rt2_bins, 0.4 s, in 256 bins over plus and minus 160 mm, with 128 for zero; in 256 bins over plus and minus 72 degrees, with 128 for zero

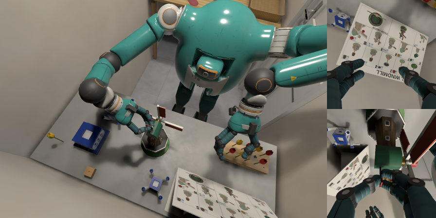R 484 -155 268, -7 66 -75, -99 -14 -4, 0, tips 0 -8 145, 12 8 146, -12 5 147. L 495 145 325, 61 13 -78, -33 94 -10, 63, tips 0 41 145, 12 -40 147, -12 -40 147. Base. Camera 673 -42 832, -44 -13 -89, -34 94 3

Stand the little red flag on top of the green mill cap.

0 128 128 128 128 128 128 241 128 121 129 128 134 129 128 135 129 128 128 128 128 128 128 125 128 128 128 128 128 128 128 128 128 128 128 128
